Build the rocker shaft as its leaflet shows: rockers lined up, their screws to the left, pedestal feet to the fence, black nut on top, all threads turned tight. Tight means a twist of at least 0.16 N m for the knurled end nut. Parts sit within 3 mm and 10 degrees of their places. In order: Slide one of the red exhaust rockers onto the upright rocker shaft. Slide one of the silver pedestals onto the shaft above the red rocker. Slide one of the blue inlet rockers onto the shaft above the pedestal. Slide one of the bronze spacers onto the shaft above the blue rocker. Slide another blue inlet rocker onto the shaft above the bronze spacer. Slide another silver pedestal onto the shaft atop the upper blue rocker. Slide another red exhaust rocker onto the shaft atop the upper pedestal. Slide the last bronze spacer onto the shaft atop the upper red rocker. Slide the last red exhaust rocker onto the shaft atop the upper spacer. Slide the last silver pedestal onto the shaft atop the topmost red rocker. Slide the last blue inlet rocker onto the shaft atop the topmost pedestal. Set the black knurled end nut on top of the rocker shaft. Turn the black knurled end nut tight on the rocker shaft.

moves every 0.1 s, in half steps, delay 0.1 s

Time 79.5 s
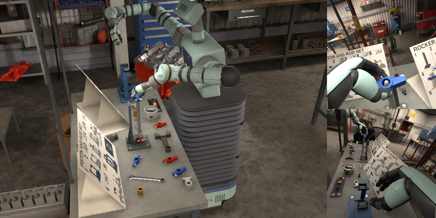C531 R429680749544588482462500408025t513520605i520558605m506558606e486645801 L463693600470585543586505550021t512478604i520445605m505445605e563649559

hold
L502498500
hold
hold
L502514500
L502532500
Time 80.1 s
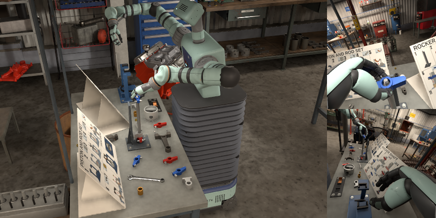C531 R429680749544588482462500408025t513520605i520558605m506558606e486645801 L463695600470585543586505550021t512478604i520445605m505445605e562649559

L502550500
L502564500
L504570500t503482495
L504574500
L502574500t503484495i498510497m500505498
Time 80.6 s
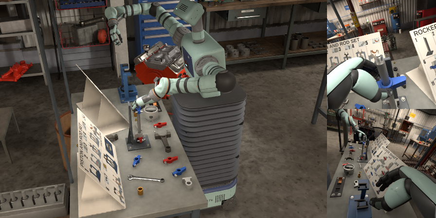C531 R429680749544588482462500408025t513520605i520558605m506558606e486645801 L463712600470585543586505550021t512478604i520445605m505445605e558653557

L502572500t502483495i498511497m500506498
L504572500t502485496i498510497m500504499
L504572500t502487496i499509497m500503499
L502566500t502485496i499510497m500504499
L502556500t502483495i499511497m500505498
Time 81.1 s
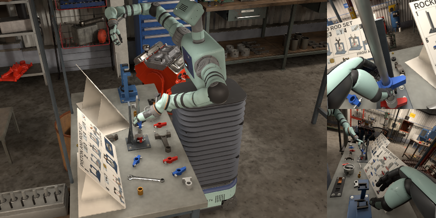C531 R429680749544588482462500408025t513520605i520558605m506558606e486645801 L463734600470585543586505550021t513479604i520444605m505445605e552665554

L502542500m500506498
L502530500t501489497i499507498m500503499
L502514500t500496499i499502499m500501500
Lt500501500i500499500m500499500
Lt500501500i500499500m500498500
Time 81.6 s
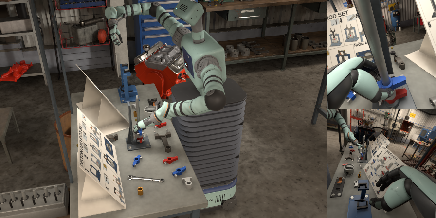C531 R429680749544588482462500408025t513520605i520558605m506558606e486645801 L463743600470585543586505550023t513479604i520444605m505445605e549673553

Lt500502500i500498500m500498500
L502498500t500502500i500498500m500497500
Lt500505500i500495500m500494500
Lt500503500i500496500
hold
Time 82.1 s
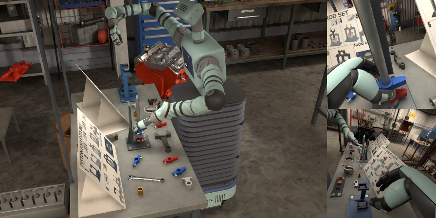C531 R429680749544588482462500408025t513520605i520558605m506558606e486645801 L463743600470585543586505550031t513483604i520440605m505440605e549673553

hold
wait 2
L506478496
L507458486
L507450464500494500500
L504454446502488498500
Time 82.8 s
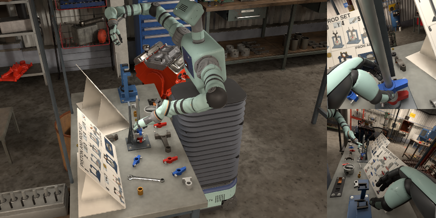C531 R429680749544588482462500408025t513520605i520558605m506558606e486645801 L463739598470585543586505550034t513484604i520438605m505437605e551669553

L500472462
L501490486
hold
hold
hold
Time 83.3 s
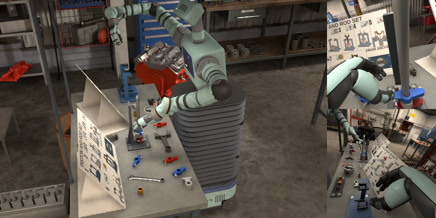C531 R429680749544588482462500408025t513520605i520558605m506558606e486645801 L463733590468585542583504555034t513484604i520438605m505437605e555662554

hold
L502496502
hold
L502498502
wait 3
B495505500
B487515500
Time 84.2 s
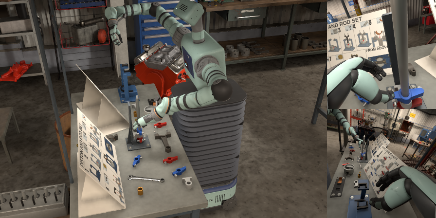C531 R429680749544588482462500408025t513520605i520558605m506558606e486645801 L464733591468585542583504555034t513484604i520438605m505437605e555662554

B478525499
B470534499
L512498492 B465540499
B462543499
B462543499
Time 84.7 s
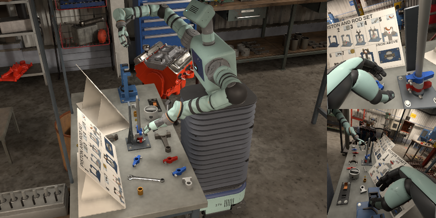C531 R445680737543588482461500408025t513520605i520558605m506558606e503645790 L480733579468585542584504555034t513484604i520438605m505437605e571661543

B464542499
B468537499
B474529499
B481520499
B491510500
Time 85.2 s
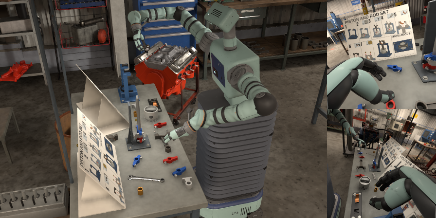C531 R469680720543588482461500408025t513520605i520558605m506558606e525645773 L502733562468585543584504554034t513484604i520438605m505437605e593662526

hold
hold
hold
hold
hold
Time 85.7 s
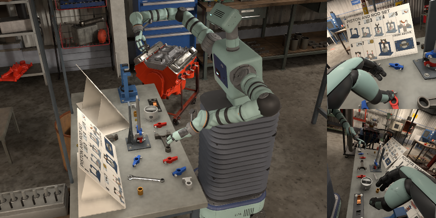C531 R469681720544588482461500408025t513520605i520558605m506558606e528645771 L503733561469585542584504554034t513484604i520438605m505437605e595662524

hold
hold
hold
hold
L493502480500494500500t500501500i500499500m500499500
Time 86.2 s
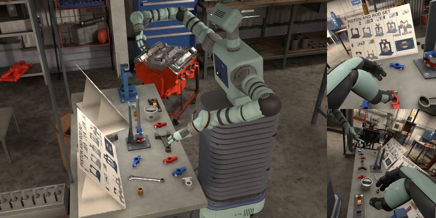C531 R471680719543588482461500408025t513520605i520558605m506558606e528645771 L504733561469585542584504554034t513484604i520438605m505437605e596662524

L482506459502488500500t500502500i500497500m500497500
L471510437502482500500
L463514421502476500500
L459516416502474502500
L458516412502472502500
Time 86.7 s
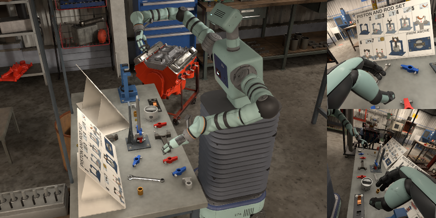C531 R471680719543588482461500408025t513520605i520558605m506558606e528645771 L498736548464584539576502565038t513486604i520435605m505435605e593665523

L458514412502472500500
L459514414502472502500
L457516414502472502500
L457516414500472502500
L457518424500474502500e452536506
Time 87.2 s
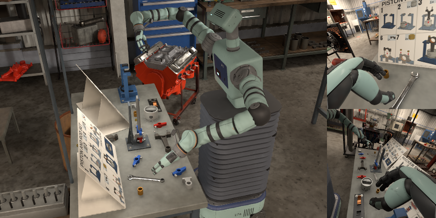C531 R471680719543588482461500408025t513520605i520558605m506558606e528645771 L485741523454583532557500582039t513486604i520435605m505434605e586673523

L462524439500478502500e450536508
L469526469500482502500
L478526493500488500500
L488516502
hold
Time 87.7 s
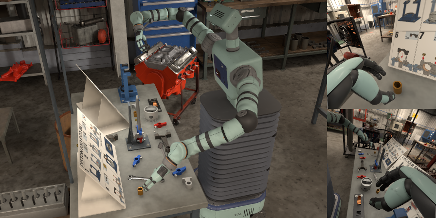C531 R470680719543588482461500408025t513520605i520558605m506558606e528645771 L475749510449582524542499591039t513486604i520435605m505434605e575682525

hold
hold
L494502502
L482508503
L474516505498500502500
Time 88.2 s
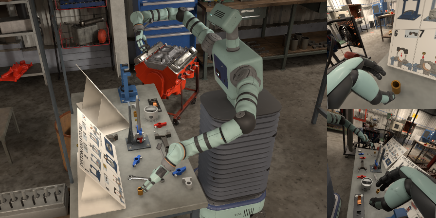C531 R471680719543588482461500408025t513520605i520558605m506558606e528645771 L473750510449582524541500591039t513486604i520435605m505434605e574684525

L472524505
L480528505
L490528504
L496524502
L500518500
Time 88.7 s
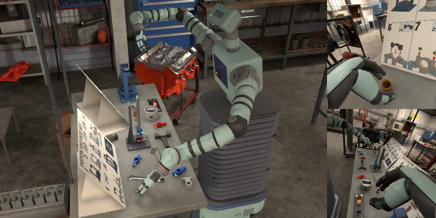C531 R470680719543588482461500408025t513520605i520558605m506558606e528645771 L467757511448582523541500591039t513486604i520435605m505434605e568691528

hold
hold
hold
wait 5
Lt500495500i500505500m500505500
hold
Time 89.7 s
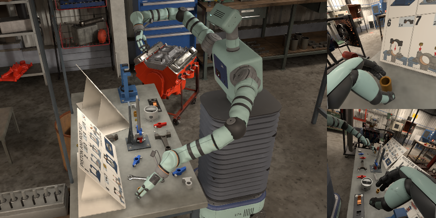C531 R471680719543588482461500408025t513520605i520558605m506558606e528645771 L467760511448582523541501591039t513486604i520435605m505434605e567693529

Lt500495500i500505500m500505500
Lt500496500i500505500m500505500
Lt500496500i500505500m500505500
Li500505500m500505500
Lt500496500i500505500m500505500
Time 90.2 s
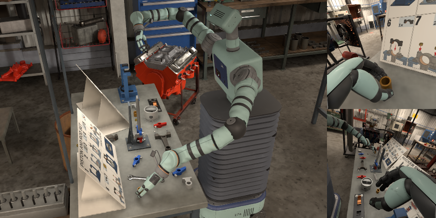C531 R471680719543588482461500408025t513520605i520558605m506558606e528645771 L467760511448582523541501591024t513479604i520443605m505443605e567693529

Lt500496500i500505500m500505500
Lt500501500i500501500m500505500
Lt500497499i500502499m500501499
Lt501491497i499504498m500503498
Lt501485496i499506498m500504497
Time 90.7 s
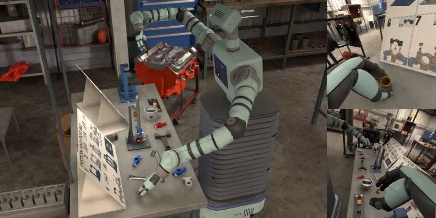C531 R471680719543588482461500408025t513520605i520558605m506558606e528645771 L467760511448582523541501591020t513479604i520446605m505447605e567693529

L502484500t501489497i499504499m500504498
L502462502i499505499
L503442516t501491498
L506430538500502500500e510458490
L504426558500504500500t501490498e510456492
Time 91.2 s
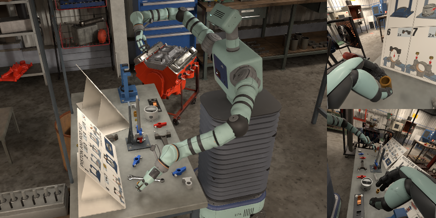C531 R471680719544588482461500408025t513520605i520558605m506558606e528645771 L467751513448582523541501591018t513477604i520446605m505446605e568689528

L503428570500506500500t501488497i499506498m500505498e508466494
L503432576500506500500t501487496i499507498m500506498e504472496
L503436578502506498500t501486496i499508498e496472500
L503436580502506498500e492472502
L503436580502506500500m499506498
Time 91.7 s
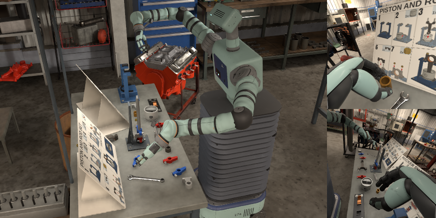C531 R470680719543588482461500408025t513520605i520558605m506558606e528645771 L467732533449582525545501589018t513476604i520446605m506446605e571678526

L503436580500506500500
L503436580500506500500
L503436580502508500500
L503436580
L503436580500506498500
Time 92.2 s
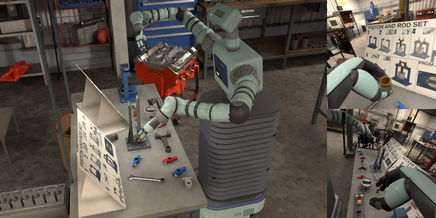C531 R471680719544588482461500408025t513520605i520558605m506558606e528645771 L468716555450582528550501587018t513476604i520446605m505447605e568673527

L503436578500506498500
L503438578502506500500e463476518
L503436580500506500500
L503436578500506500500
L503436578500506500500
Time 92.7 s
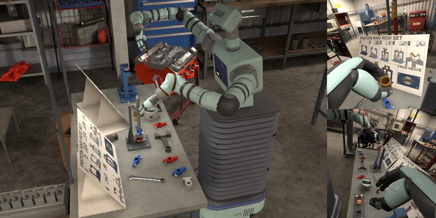C531 R471680719543588482461500408025t513520605i520558605m506558606e528645771 L468698577452582531554500584018t513476604i520446605m505447605e558667531

L503440574500506500500
L503446566502506500500
L504456554
L504464542500502500500
L503476526500502500500
